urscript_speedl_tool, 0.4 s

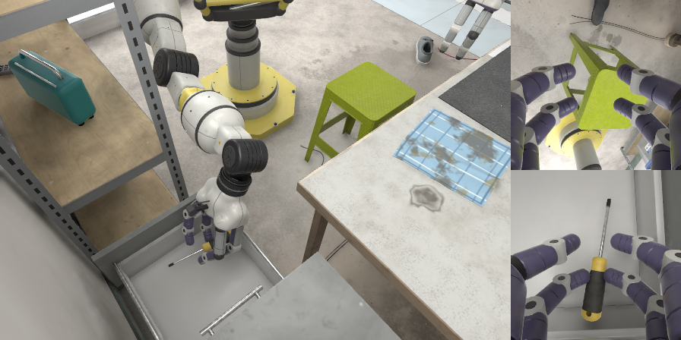R -151 975 452, -36 89 -27, -59 1 81, 43, tips 30 -35 235, 29 34 235, -29 25 233, -29 -22 231. L 701 773 1115, -25 94 -22, -51 -32 -80, 60, tips 30 43 235, 29 -43 235, -29 -43 235, -29 42 235. Camera 1076, 0 80 60, 100 1 0

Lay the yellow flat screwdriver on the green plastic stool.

speedl(in_tool([0.088, -0.001, -0.146, 0.01, 0.06, -0.02]), a=5) # right
rq_move(200) # right
set_thumb([0.000, 0.000, 0.000]) # right
set_index([0.000, 0.000, 0.000]) # right
set_middle([0.000, 0.000, 0.000]) # right
set_ring([0.000, 0.000, 0.000]) # right
speedl(in_tool([0.000, 0.000, 0.000, 0.00, 0.00, 0.00]), a=5) # left
rq_move(179) # left
set_thumb([0.000, 0.000, 0.000]) # left
set_index([0.000, 0.000, 0.000]) # left
set_middle([0.000, 0.000, 0.000]) # left
set_ring([0.000, 0.000, 0.000]) # left
